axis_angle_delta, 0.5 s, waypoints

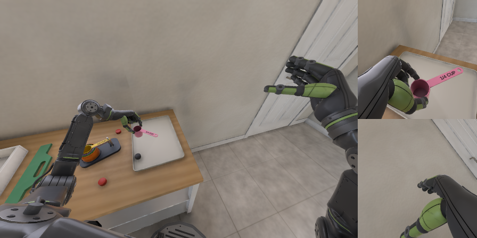R 454 -162 500, 58 81 -2, 77 -54 35, 96, tips 15 -12 123, 21 106 124, 4 106 125, -13 107 122, -28 104 102. L 477 338 159, -11 -48 -87, -97 25 -2, 25, tips 14 -19 124, 15 -73 125, 6 -44 63, -10 -41 57, -21 -40 51. Base. Camera 103 21 620, 72 17 -67, 23 -97 0

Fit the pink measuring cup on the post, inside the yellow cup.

right position: 0.0 0.0 0.0; rotation: 0.87 0.40 -0.29 0.1
left position: -7.5 13.1 0.3; rotation: -0.01 0.00 1.00 34.6; gripper: 1.0; thumb: 0.2 -1.5 -0.3; index: 0.2 1.5 -0.3; middle: 0.0 -0.1 0.0; ring: 0.0 -0.1 -0.1; little: 0.0 -0.1 0.0
base: 0.0 0.0 0.0
